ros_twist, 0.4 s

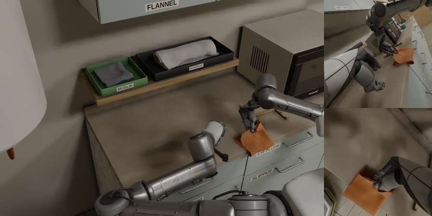R 646 -71 50, -36 -13 -92, 87 31 -39, 0, tips 17 42 136, 27 54 136, 7 56 137, -11 52 132. L 560 117 101, 40 -25 -88, -67 58 -47, 45, tips 14 -20 134, 25 -81 135, 7 -81 135, -11 -82 131. Base. Camera -330 543 996, 78 -18 -61, -23 -97 -1

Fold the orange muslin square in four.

right_twist: {linear: {x: 0.015, y: 0.006, z: -0.041}, angular: {x: 0.06, y: -0.19, z: 0.00}}
right_gripper: {position: 0.000}
right_thumb: {thumb_x: 0.000, thumb_y: 0.000, thumb_z: 0.000}
right_index: {index_x: 0.000, index_y: 0.000, index_z: 0.000}
right_middle: {middle_x: 0.000, middle_y: 0.000, middle_z: 0.000}
right_ring: {ring_x: 0.000, ring_y: 0.000, ring_z: 0.000}
left_twist: {linear: {x: 0.000, y: 0.001, z: 0.000}, angular: {x: 0.00, y: 0.00, z: 0.00}}
left_gripper: {position: 0.045}
left_thumb: {thumb_x: 0.000, thumb_y: 0.000, thumb_z: 0.000}
left_index: {index_x: 0.000, index_y: 0.000, index_z: 0.000}
left_middle: {middle_x: 0.000, middle_y: 0.000, middle_z: 0.000}
left_ring: {ring_x: 0.000, ring_y: 0.000, ring_z: 0.000}
cmd_vel: {linear: {x: 0.000, y: 0.000}, angular: {z: 0.000}}
